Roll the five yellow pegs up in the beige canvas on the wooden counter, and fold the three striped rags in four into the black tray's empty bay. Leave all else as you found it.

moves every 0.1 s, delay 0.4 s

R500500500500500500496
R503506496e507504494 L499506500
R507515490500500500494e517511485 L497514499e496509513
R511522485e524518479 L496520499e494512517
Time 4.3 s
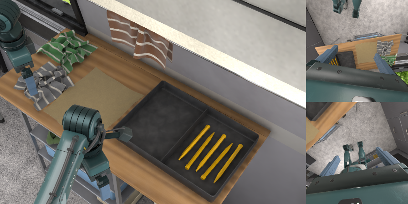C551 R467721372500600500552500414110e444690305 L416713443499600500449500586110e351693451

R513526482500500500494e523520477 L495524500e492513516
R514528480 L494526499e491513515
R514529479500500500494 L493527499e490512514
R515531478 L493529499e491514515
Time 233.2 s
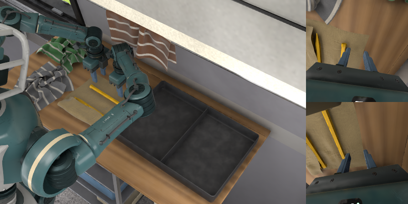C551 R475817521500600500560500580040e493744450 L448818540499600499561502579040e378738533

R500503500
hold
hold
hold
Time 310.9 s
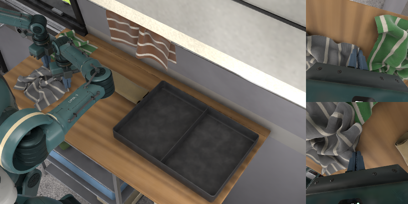C551 R416822533494600496591507541002e461751474 L390823562497600496561504579005e322741556

hold
R500500500 L500500500500500500495
hold
hold
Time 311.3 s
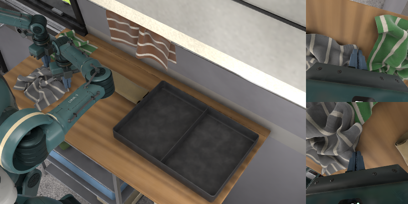C551 R416822533494600496591507541002e461751474 L390823562497600496561504579003e322741556

hold
R501496500501498499500 L500495500
R501491499501496498500 L500490499
R501486498501494497500 L499485497
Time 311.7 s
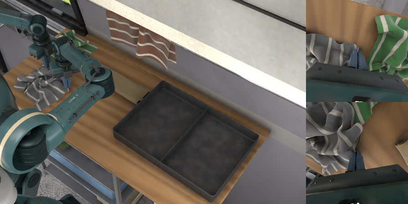C551 R416822533494600496591507541002e461751474 L390823562497600496561504579002e322741556

R501483498502492497500 L498482496
R502479497502491497500 L498479496
R502476495501491497500 L498476495501500500500
R502473494501490499500 L497473494501500499500
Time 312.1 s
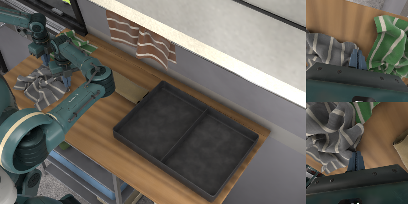C551 R416819532496600497589505545002e461750474 L390820562497600496561504579002e322740556

R502471493500490500500 L495471492
R501470492500490500500e506481495 L494470490e490486497
R501469490500490500500 L494469489501500500500e489484496
R502469489499490500500 L493469489501500499500e488485495
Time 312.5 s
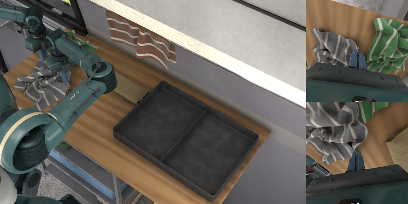C551 R417811531501600499583500555002e463744473 L389812560498600497561504579002e319736556

R503469490499491500500 L492470488
R502471491500492500500 L492472488501500500500
R502474490500493500500 L492474489501500500500
R502478491500494500500 L493478490
